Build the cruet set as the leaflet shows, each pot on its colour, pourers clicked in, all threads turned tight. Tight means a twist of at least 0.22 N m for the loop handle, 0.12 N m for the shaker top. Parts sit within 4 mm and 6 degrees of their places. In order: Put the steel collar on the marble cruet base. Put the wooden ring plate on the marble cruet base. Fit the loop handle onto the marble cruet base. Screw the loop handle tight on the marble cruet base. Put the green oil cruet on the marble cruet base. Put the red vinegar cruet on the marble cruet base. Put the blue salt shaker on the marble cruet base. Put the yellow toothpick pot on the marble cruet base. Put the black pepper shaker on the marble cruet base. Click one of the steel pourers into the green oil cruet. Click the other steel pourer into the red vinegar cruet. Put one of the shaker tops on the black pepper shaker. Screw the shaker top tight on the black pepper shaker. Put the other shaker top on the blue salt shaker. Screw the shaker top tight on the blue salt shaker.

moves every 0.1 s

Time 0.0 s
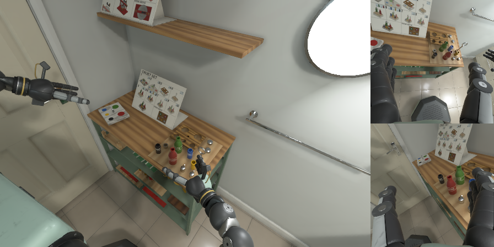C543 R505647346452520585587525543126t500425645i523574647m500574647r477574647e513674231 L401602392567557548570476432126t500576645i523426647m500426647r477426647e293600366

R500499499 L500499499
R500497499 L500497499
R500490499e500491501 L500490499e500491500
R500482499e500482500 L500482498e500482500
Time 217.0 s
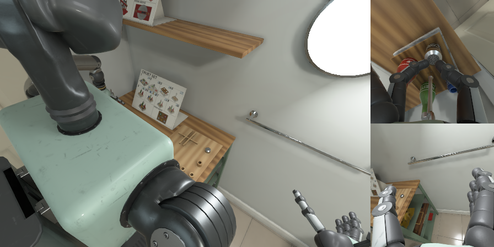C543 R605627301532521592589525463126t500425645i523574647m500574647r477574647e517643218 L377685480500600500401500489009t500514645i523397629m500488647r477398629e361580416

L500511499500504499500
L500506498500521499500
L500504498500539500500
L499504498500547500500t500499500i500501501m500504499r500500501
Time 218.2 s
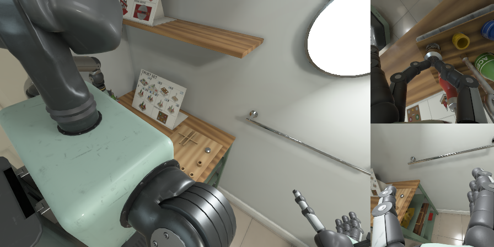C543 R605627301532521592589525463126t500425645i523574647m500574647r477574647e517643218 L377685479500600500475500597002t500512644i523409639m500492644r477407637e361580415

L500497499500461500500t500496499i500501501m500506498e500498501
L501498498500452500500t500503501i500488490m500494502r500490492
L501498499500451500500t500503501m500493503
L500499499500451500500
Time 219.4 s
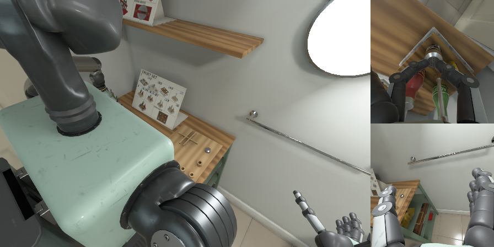C543 R605627300532521592589525463126t500425645i523574647m500574647r477574647e517643218 L377686479500600501404500527010t500514644i523397629m500487647r477399630e362580416

L499504499500551500500t500500501m500501500
L499504498500550500500
L499504498500551500500
L499504499500551500500m500502500
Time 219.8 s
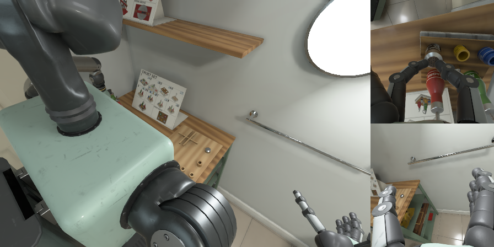C543 R605627300532521592589525463126t500425645i523574647m500574647r477574647e517643218 L377686479500600501447499585010t500514645i523397629m500486647r477399630e361580416

L499503499499548500500
L499500499499530500500m500502499
L500496499500508500500m500503499
L500496499500482500500
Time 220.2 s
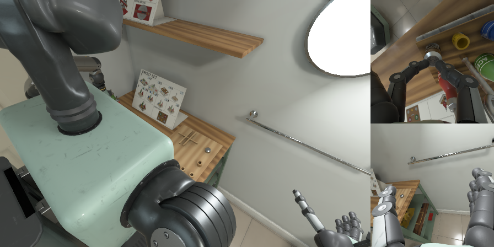C543 R605627301532521592589525463126t500425645i523574647m500574647r477574647e517643218 L377686479500600500474500597008t500514645i523397629m500488646r477399630e361580416

L500497498500462500500m500501500
L501498498500453500500m500499501
L501498499500451500500
L501498500500451500500m500499500
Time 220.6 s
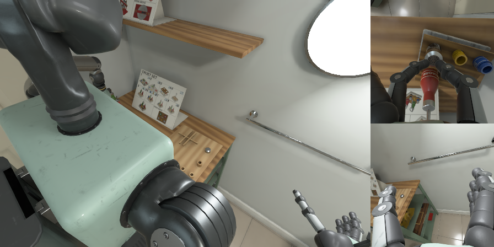C543 R605626300532521592589525463126t500425645i523574647m500574647r477574647e517643218 L377685479500600500418500557009t500514645i523397629m500488647r477399630e361580416

L500499500500450500500
L500500500500451500500
L500499500500454499500e500497500
L500499499500471499500
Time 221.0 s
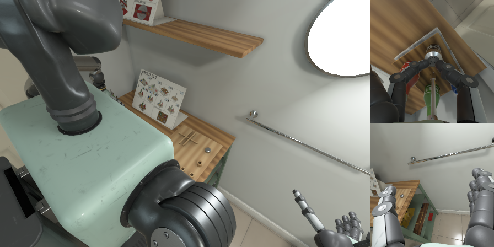C543 R605627301532521592589525463126t500425645i523574647m500574647r477574647e517643218 L377685480500600500400500493009t500514645i523397629m500488647r477399630e362580416

hold
hold
L500499499500500500500
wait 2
L500503498
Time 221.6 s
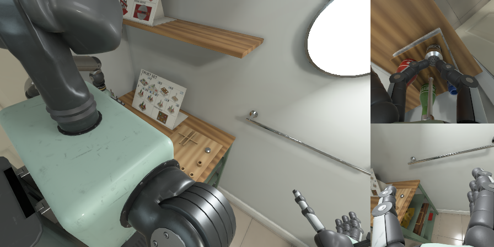C543 R605626301532521592589525463126t500425645i523574647m500574647r477574647e517643218 L377685480500600500401500489009t500514645i523397629m500488647r477399630e362580416

L500507498501504501500
L500505499501521501500
L500505498500539500500
L500505499499548500500
